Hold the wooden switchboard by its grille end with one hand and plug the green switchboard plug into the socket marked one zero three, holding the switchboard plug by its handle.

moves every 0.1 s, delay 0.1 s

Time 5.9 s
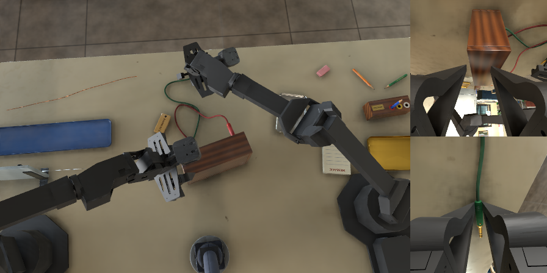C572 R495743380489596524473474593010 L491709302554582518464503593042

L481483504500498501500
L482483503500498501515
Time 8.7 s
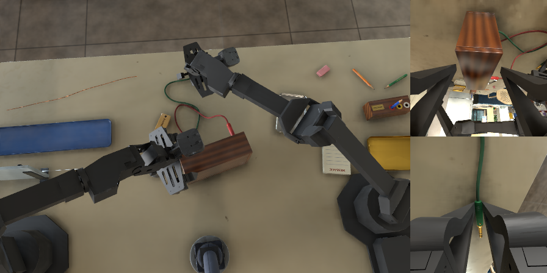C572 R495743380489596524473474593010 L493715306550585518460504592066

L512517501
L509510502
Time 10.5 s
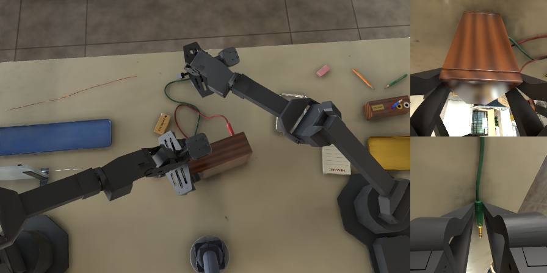C572 R495743380489596524470473592010 L496723307549585517460504592058

R492446499517466501500
R491446496520458501500
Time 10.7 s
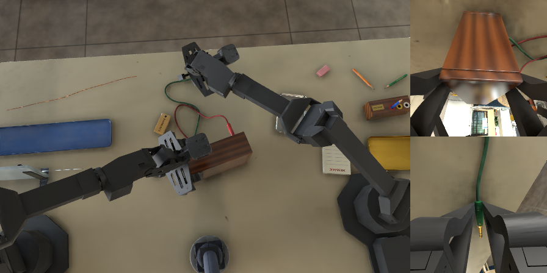C572 R495739380486595528452469582010 L496723307549585517460504592058

R493453493522454500500
R495459490522452500500
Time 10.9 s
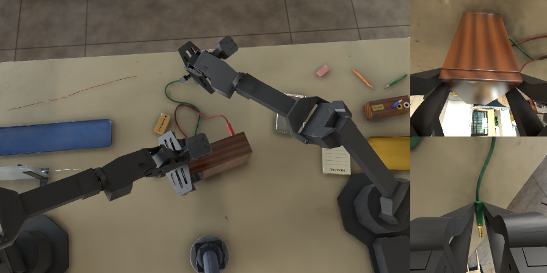C572 R495736380482593532438464569010 L496723307549585517460504592058

R496462489522452500500
R497462490522452501500
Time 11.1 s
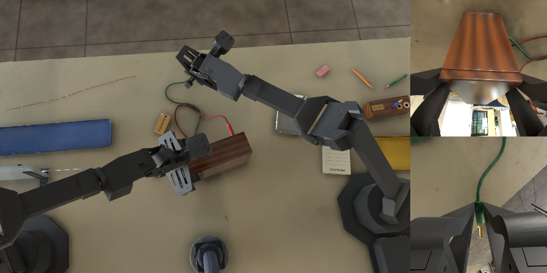C572 R495734378475590535421460546010 L496723307549585517460504592058

R499462492522453501500
R501462493522453501500
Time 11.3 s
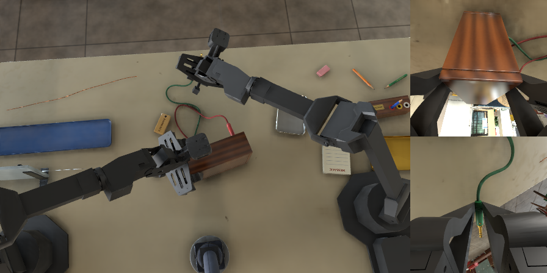C572 R494732375466587536411458517010 L496723307549585517460504592058

R502462495522454501500
R502462494522454501500
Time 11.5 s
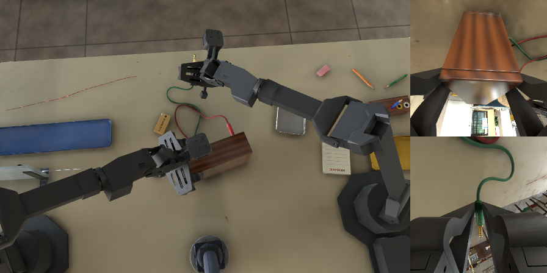C572 R495729373456583533410461479010 L496723307549585517460504592058

R500462492521454501500
R500462489521453501500
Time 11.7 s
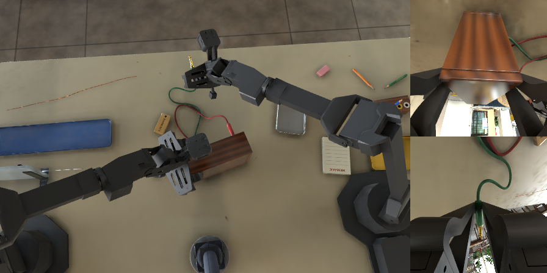C572 R495727372451582530416465458010 L496723307549585517460504592058

R499462487520453501500
R498459488521453501500
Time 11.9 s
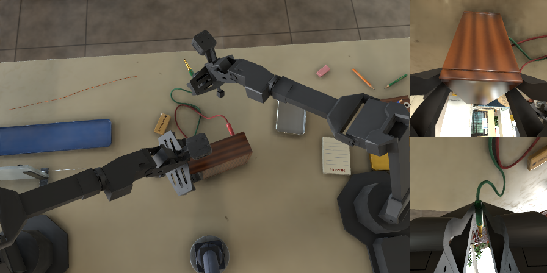C572 R495725369443579522436475427010 L496723307549585517460504592058

R497457488521454501500
R497460488521453501500
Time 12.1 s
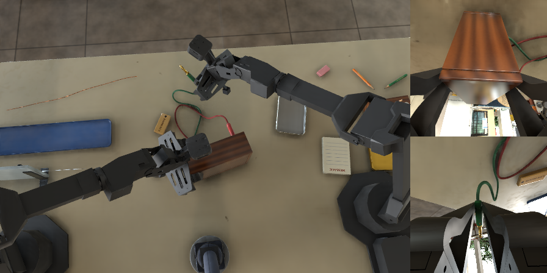C572 R495723367441579516453482414010 L496723307549585517460504592058

R496462488521453501500
R498465489521452501500
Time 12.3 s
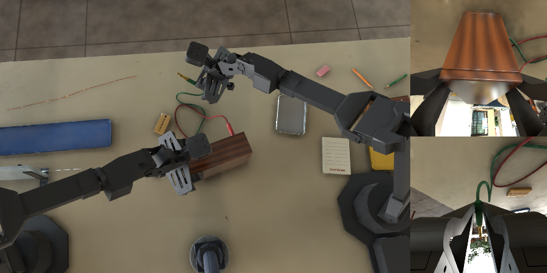C572 R495720363439579505485495401010 L496723307549585517460504592058

R499469489520452500500
R500474487520451498500
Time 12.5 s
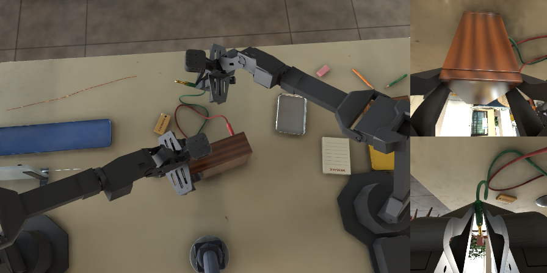C572 R495717361439579499506503400010 L496723307549585517460504592058

R500481485521451497500
R500486484521450497500
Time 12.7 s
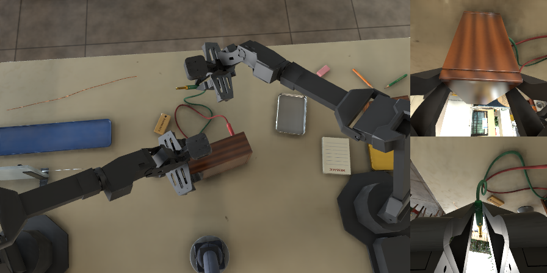C572 R496715358443582489540516409010 L496723307549585517460504592058

R499490482521450497500
R498495480521450497500
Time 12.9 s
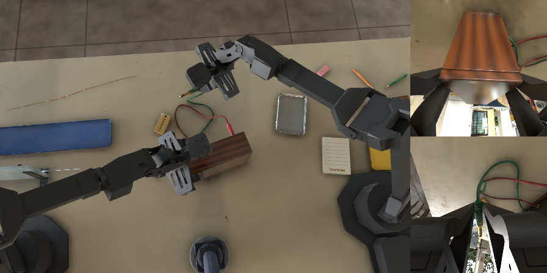C572 R496715357447584485558522421010 L496723307549585517460504592058

R498497479521450497500
R498499480521450497500
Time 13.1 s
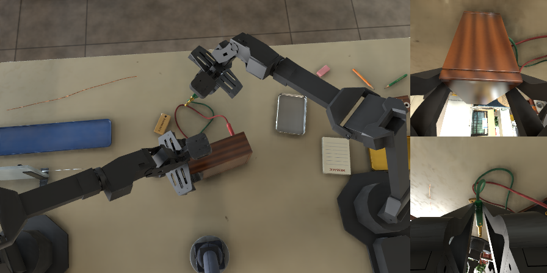C572 R497716354455587480577528443010 L496723307549585517460504592058

R500499480521450497500
R503499477521451497500
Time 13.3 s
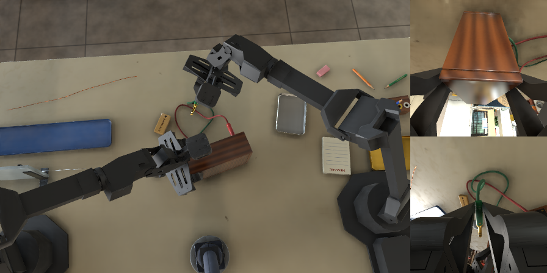C572 R497717351463590478590530470010 L496723307549585517460504592058

R505499472520454497500
R505500470516464498500
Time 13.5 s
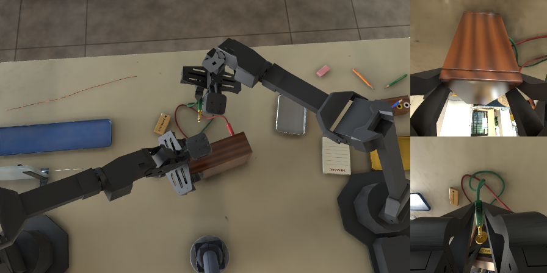C572 R499720347473594480595529506010 L496723307549585517460504592058

R505498469512476500500
R503491476508487502500
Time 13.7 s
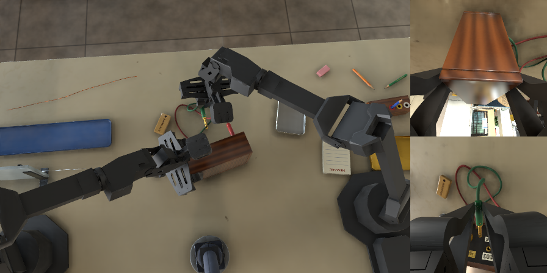C572 R500723343478596480594526521010 L496723307549585517460504592058

R502487484506493504500
hold
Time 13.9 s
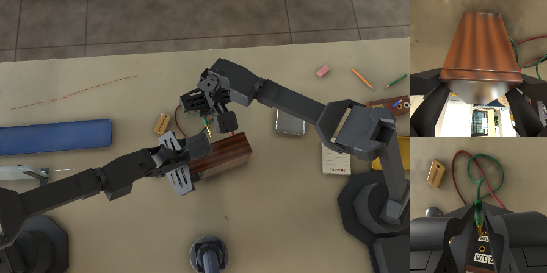C572 R501724339480596482593525528010 L496723307549585517460504592058

R499483496503498504500
hold
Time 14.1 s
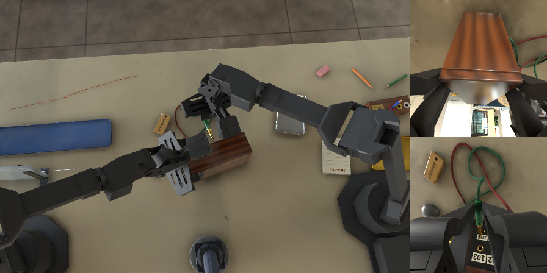C572 R501725338480596482592525529010 L496723307549585517460504592058

hold
hold
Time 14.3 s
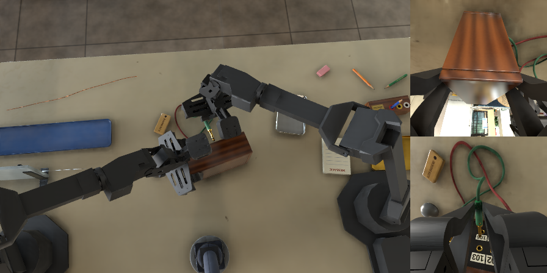C572 R501725337480596482592525529010 L496723307549585517460504592058

R499478498501500505500
R500476498500501507500
R501474497499501508500
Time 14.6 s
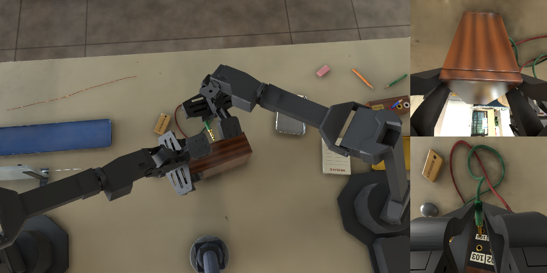C572 R502725337479596481592526529010 L496723307549585517460504592058

R501474498499501508500
R501477500500501507500
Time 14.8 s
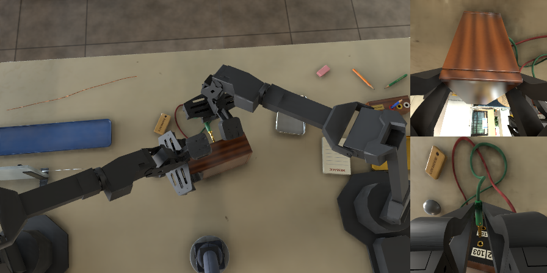C572 R502723335476595480592529528010 L496723307549585517460504592058

hold
hold
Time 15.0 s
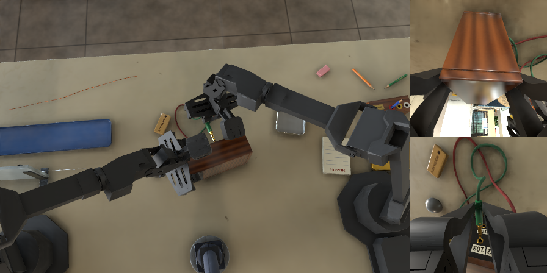C572 R502723335475595479591530528010 L496723307549585517460504592058

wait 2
R498481499
R497480494
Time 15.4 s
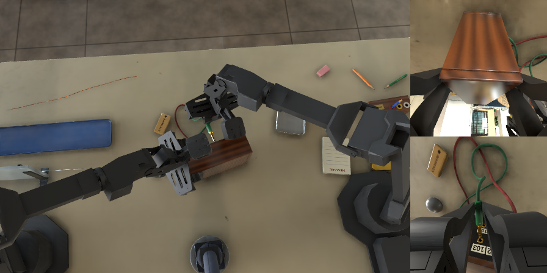C572 R502723335475595479591530527010 L496723307549585517460504592058

R497480491501500504500
R497481489
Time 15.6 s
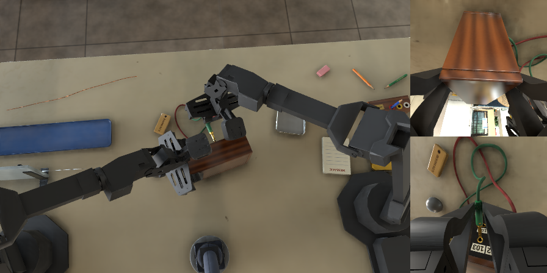C572 R502722334475594479591530527010 L496723307549585517460504592058

R498482488
R499482489
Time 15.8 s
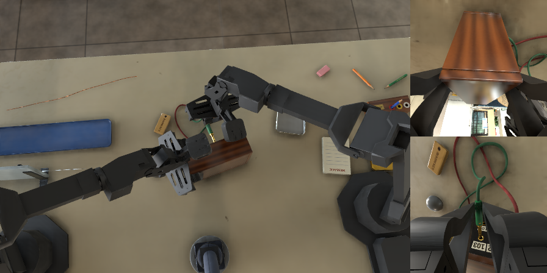C572 R503723333475594479591530527010 L496723307549585517460504592058

R499482489
R497482488
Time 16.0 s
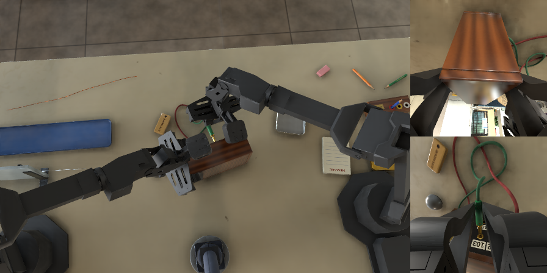C572 R503722332475594479591530527010 L496723307549585517460504592058

hold
hold
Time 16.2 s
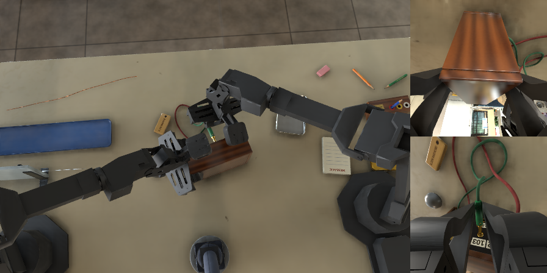C572 R504722331475594479591530527010 L496723307549585517460504592058

hold
R496483493
R497484489501500503500 L494509501499499503500
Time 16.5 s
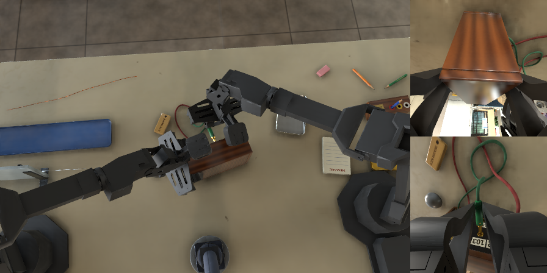C572 R504722331475594479591530527010 L496723307549585517460504592058

R498485483 L492508505499498503500
R497487473499497502500 L487508513498494502500
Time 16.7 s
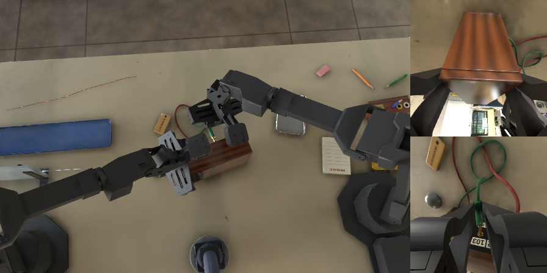C572 R504722331474594479592530525010 L496723307549585517460504592058

R496489461498494501500 L482507523498489502500
R496490450496492500500 L477507532498485501500
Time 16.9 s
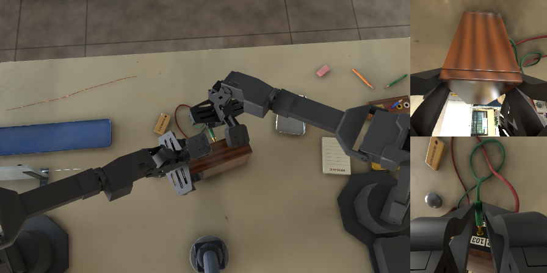C572 R505722330475594479592530525010 L496723307549585518460504591058

R496491444495491499500 L474506540498482501500
R495492441 L472505542498483501500
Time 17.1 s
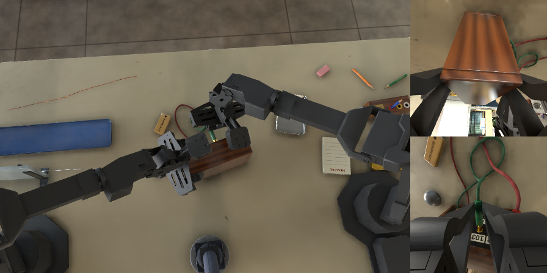C572 R505722329474594479592530525010 L496723307549585518456506590058

R494493439495489499500 L472505544499484501500
R492493442495489499500
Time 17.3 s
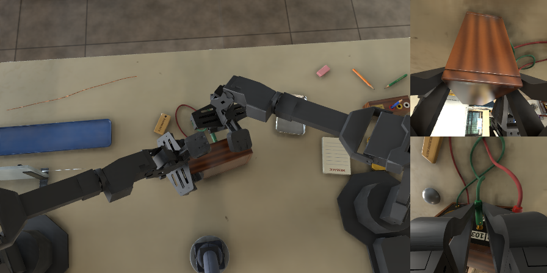C572 R506722326476594478592530525010 L495723307548586519454507589059

R491493445
R491493444495489499500
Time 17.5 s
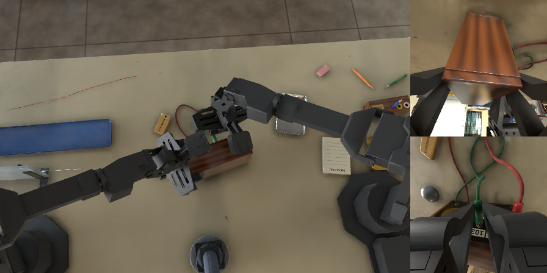C572 R506722326476594478592530525010 L495723307548586519454507588059

R491494443
hold
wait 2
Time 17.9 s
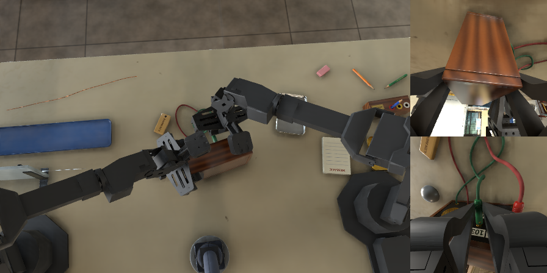C572 R506722326476595478592530525010 L495723307548586519454507588059

hold
R493492462497492500500 L480506530500491502500
R495491479499495501500 L487508517500495503500
R497490492501498502500 L491508507499498503500
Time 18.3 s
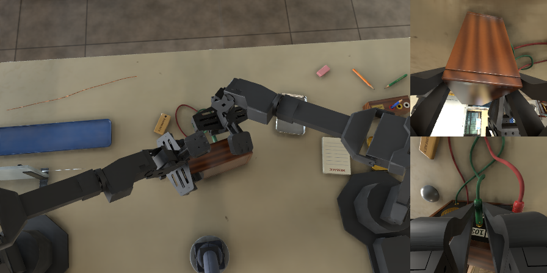C572 R506722326476594478592530525010 L495723307548586519454507588059

R499489503502500502500 L494509500499500504500
R500489507 L495509498
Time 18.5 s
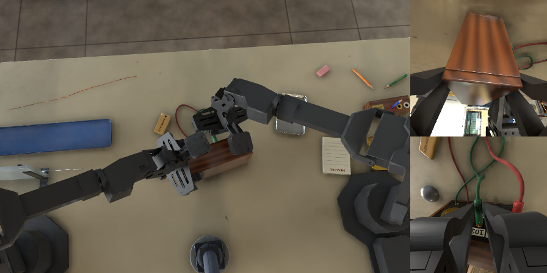C572 R506722326476594478592530525010 L495723307548586519454506588059

R500489508
R500489506
